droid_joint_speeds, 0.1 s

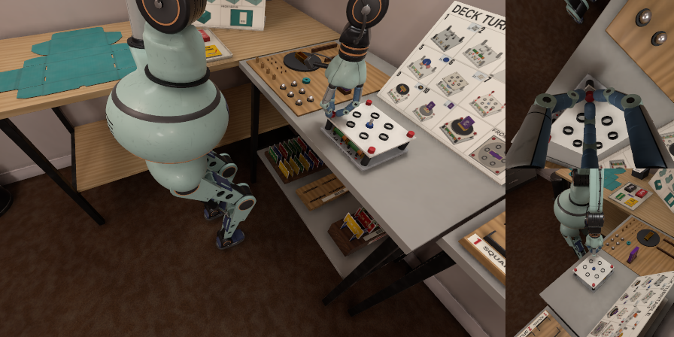R joints 39 22 125 11 27 -58, 287 -253 874, 0 -1 -100, 99 15 0, 13, tips 0 -16 145, 13 7 144, -12 7 144. Torso joints 263. Base. Camera -160 -632 1278, 30 56 -77, 89 -45 2

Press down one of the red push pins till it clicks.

[0.00, 0.00, 0.00, 0.00, 0.00, 0.00, 0.89, 0.000, -0.061, 0.027, 0.079, 0.044, 0.044, -0.085, 0.053, 0.042, 0.000, 0.000, 0.000, 0.00]
